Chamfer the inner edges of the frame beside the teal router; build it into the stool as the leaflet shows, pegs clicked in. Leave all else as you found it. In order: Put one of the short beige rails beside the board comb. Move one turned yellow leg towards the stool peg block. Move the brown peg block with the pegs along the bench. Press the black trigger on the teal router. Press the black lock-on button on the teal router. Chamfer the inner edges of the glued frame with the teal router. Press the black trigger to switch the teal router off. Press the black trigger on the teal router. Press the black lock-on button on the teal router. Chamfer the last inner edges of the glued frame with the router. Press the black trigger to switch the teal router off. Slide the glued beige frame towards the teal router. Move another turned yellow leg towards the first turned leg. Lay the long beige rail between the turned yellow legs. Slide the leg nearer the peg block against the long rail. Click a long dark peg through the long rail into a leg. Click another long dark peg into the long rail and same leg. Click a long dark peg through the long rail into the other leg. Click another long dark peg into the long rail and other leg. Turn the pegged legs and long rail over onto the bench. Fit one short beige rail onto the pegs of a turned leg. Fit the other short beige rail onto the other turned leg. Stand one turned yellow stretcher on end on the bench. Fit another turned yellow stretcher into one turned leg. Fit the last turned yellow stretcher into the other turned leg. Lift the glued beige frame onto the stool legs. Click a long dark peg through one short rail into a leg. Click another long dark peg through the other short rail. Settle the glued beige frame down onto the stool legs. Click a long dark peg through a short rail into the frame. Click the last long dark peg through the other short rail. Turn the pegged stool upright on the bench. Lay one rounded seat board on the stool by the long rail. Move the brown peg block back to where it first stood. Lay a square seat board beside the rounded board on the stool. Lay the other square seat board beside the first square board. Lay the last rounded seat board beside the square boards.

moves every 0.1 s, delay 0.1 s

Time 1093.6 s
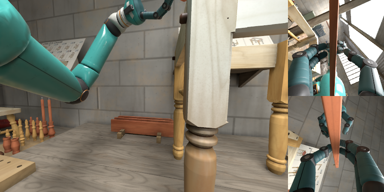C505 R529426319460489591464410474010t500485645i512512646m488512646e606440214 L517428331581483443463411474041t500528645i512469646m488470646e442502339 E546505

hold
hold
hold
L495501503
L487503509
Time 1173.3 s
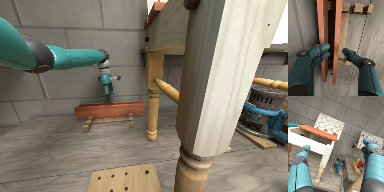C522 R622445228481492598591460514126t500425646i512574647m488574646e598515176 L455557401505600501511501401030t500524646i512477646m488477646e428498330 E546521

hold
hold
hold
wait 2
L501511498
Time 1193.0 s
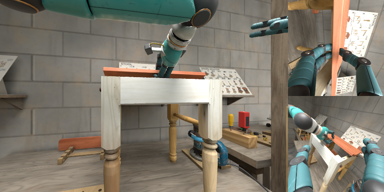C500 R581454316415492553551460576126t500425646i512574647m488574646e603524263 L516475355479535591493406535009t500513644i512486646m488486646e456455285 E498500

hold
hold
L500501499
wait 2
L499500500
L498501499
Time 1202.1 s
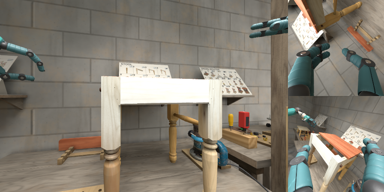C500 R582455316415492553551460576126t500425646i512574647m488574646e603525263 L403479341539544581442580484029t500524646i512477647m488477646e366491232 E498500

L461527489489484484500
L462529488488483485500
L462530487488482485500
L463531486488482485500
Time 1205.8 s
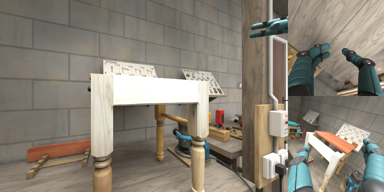C500 R582454316415492553551460576126t500425646i512574647m488574646e603525263 L333565306495599516586512450029t500524646i512477647m488477646e368503229 E498500

B510535451
B510536450
B511537449
B511537447
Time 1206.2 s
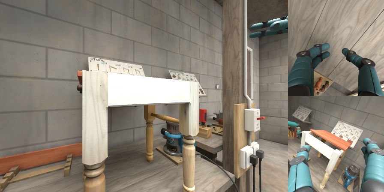C500 R581454316415492553551460576126t500425646i512574647m488574646e603525263 L333565306495599516586512450029t500524646i512477647m488477646e368503229 E498500

B511537447
B511537448
B511537449
B510536450
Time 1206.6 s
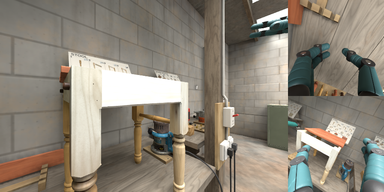C500 R582454316415492553551460576126t500425646i512574647m488574646e603525263 L333565306495599516586512450029t500524646i512477647m488477646e368503229 E498500

B510535451
B509533454
B509531456
B508529459
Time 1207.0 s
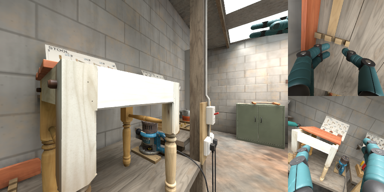C500 R581454316415492553551460576126t500425646i512574647m488574646e603525263 L333566306495599516586512450029t500524646i512477647m488477646e368503229 E498500

B507526462
B507524467
B506521470
B505518475
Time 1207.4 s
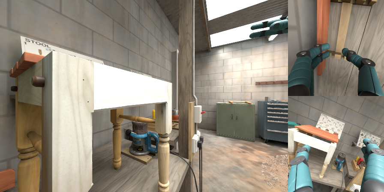C500 R581454316415492553551460576126t500425646i512574647m488574646e603525263 L333565306495599516586512450029t500524646i512477647m488477646e368503229 E498500

B504515479
B503512484
B502508488
B501504494
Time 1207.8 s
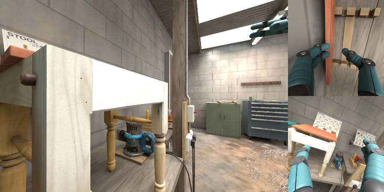C500 R581454316415492553551460576126t500425646i512574647m488574646e603525263 L333565306495599516586512450029t500524646i512477647m488477646e368503229 E498500

hold
hold
L500500500
hold
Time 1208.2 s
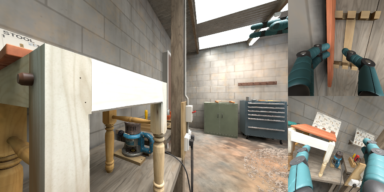C500 R582455316415492553551460576126t500425646i512574647m488574646e603525263 L333565306495599516586512450029t500524646i512477647m488477646e368503229 E498500

hold
hold
hold
E505502
E525512
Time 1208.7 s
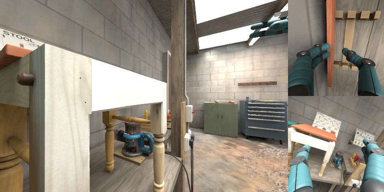C500 R582454316415492553551460576126t500425646i512574647m488574646e603525263 L333565306495599516586512450029t500524646i512477647m488477646e368503229 E498500

E557526
E590541
E615552
E625557
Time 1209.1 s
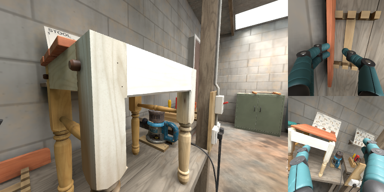C507 R602452291432492573569460560126t500425646i512574647m488574646e609522235 L360563347500599517570512430029t500524646i512477647m488477646e373500263 E514507

E619554
E597544
E563529
hold
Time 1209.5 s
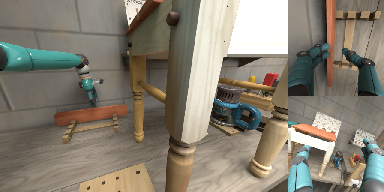C520 R621446236475492596590460520126t500425646i512574647m488574646e601516183 L434557399508599515528512405029t500524646i512477647m488477646e406494320 E542520

hold
hold
hold
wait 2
L499502503501500500500t500499500i500502500m500501500
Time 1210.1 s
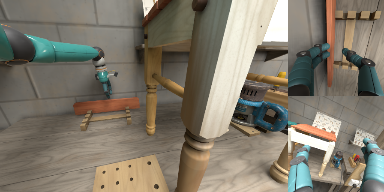C522 R622445227482492598591460514126t500425646i512574647m488574646e597515176 L447556404509599515521512403029t500524646i512477647m488477646e413494326 E546522

L498505506502500500500t500497499
L498508508503499501500t500499500
L497509510503499501500t500496499i500502499m500502499
L497510509503500501500t500501500i500500501m500501500
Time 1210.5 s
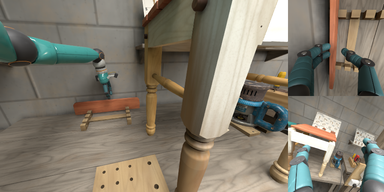C522 R622445227482492598591460514126t500425646i512574647m488574646e597515176 L446559407508598518522516404026t500522645i512479646m488478646e414495327 E546522

L498511507503500500500t500501500i500500501
L498512504m500500501
L499512502
L500513501i500500499
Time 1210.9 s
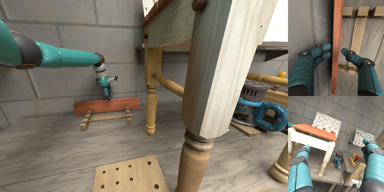C522 R622445227482492598591460514126t500425646i512574647m488574646e597515176 L445564409508598521522518404026t500522645i512479647m488479646e417497327 E546522

L500513500
L500511500
L500508500
L500504500
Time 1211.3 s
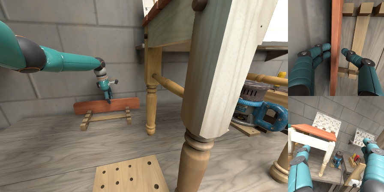C522 R622445227482492598591460514126t500425646i512574647m488574646e597515176 L445569410508598521522518404026t500522645i512479646m488479647e419499327 E546522

hold
hold
Lt500496500i500504500m500505500
L500500501
L499500502t500496500i500504500m500505500
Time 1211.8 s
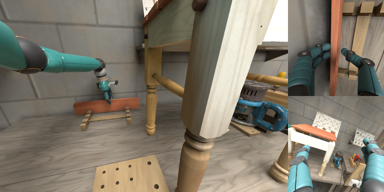C522 R622445227482492598591460514126t500425646i512574647m488574646e597515176 L445569410508598521522519404023t500521645i512480646m488481647e420500327 E546522

Lt500496500i500504500m500506499
Lt500496500i500504500m500506499
Lt500496500i500505500m500501499
Lt500496500i500505500m500499500
